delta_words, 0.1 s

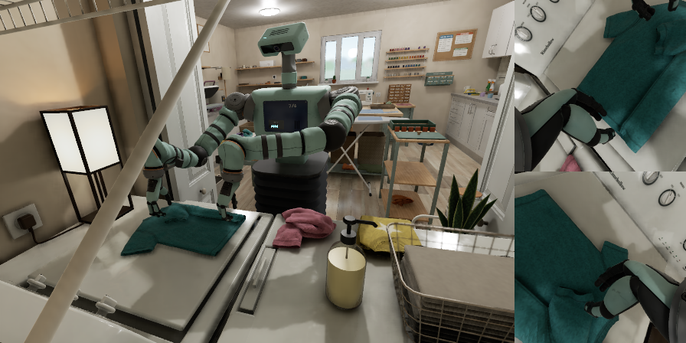R -329 391 741, 17 89 42, -34 45 -83, 30, tips 13 18 104, 18 61 105, 3 61 105. L -103 391 699, 18 90 41, 47 -44 76, 24, tips 13 -21 104, 18 -57 105, 4 -59 105. Base. Camera 470, -2 35 94, 100 6 0

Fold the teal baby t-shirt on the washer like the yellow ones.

R left 4 down 1 near 17 tipnear 4 tipleft 1 close 5t500502499i500499499m500499500 L left 6 down 1 near 15 tipnear 4 cw 1 tipleft 1 close 7t500494499i500504499m500503499 B500500500
